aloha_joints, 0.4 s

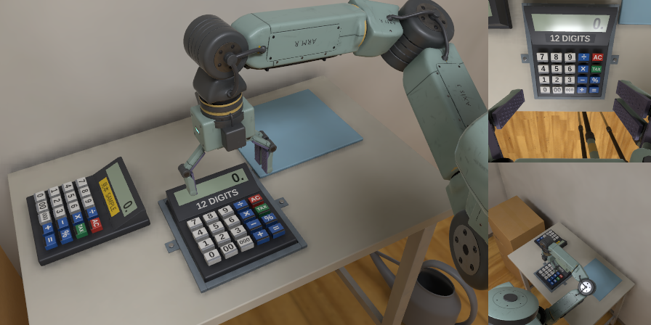R joints 17 113 -71 109 -62 100 94, 530 289 967, 0 0 -100, 7 -100 0, 120. Torso joints 569. Base. Camera -9 459 1510, 70 -26 -67, -38 -92 -4
[0.296, 1.969, -1.235, 1.897, -1.076, 1.738, 1.646, 1.00, 0.569, 0.000, 0.000, 0.000]

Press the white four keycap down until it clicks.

done
